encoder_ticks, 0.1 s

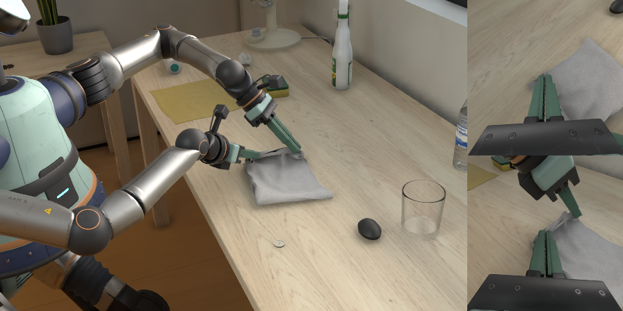R joints 67 -19 -77 67 -123 40 5, 401 351 43, 18 84 -52, 98 -20 0, 2. L joints 106 88 -108 119 -119 57 46, 483 412 46, 65 7 -75, 11 -99 0, 2. Torso joints 149. Camera 945 -752 745, -41 76 -50, 90 44 -7
2814,1832,1168,2816,652,2508,2109,2,3253,3049,822,3405,696,2695,2576,2,149

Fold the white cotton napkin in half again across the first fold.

2800,1823,1157,2800,644,2494,2106,0,3237,3060,814,3403,680,2672,2577,0,149
